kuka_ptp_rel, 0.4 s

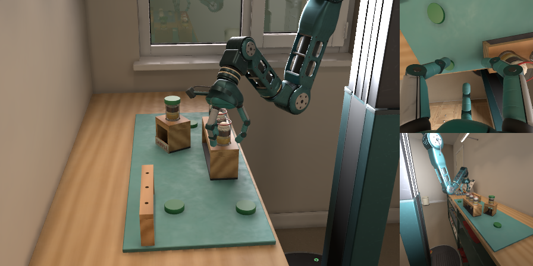R joints -25 11 127 16 -98 165, 406 192 184, 3 4 -100, -67 -74 -5, 68, tips 0 -44 153, 36 21 153, -36 21 153. Torso joints 771. Base. Camera 599 1333 703, -10 -91 -40, -99 11 0

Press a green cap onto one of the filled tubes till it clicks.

PTP_REL {A1 -6.47, A2 -0.94, A3 -7.29, A4 -1.19, A5 7.25, A6 -1.07}
GRIP(64.9)
SET_thumb({thumb_x 0.0, thumb_y -0.3, thumb_z 0.0})
SET_index({index_x 5.2, index_y 3.0, index_z 1.2})
SET_middle({middle_x -5.0, middle_y 3.6, middle_z 1.2})
